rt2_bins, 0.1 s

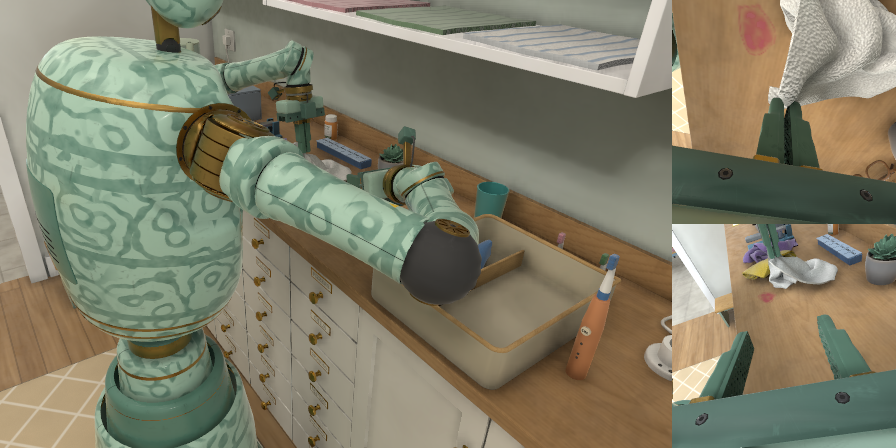R 413 -131 174, 19 93 -31, 98 -20 1, 59. L 464 181 122, 0 -19 -98, 100 3 -1, 3. Base. Camera -200 -855 600, 52 70 -49, 81 -58 3

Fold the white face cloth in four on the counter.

0 128 128 128 128 128 128 117 124 127 142 119 126 126 251 128 128 128
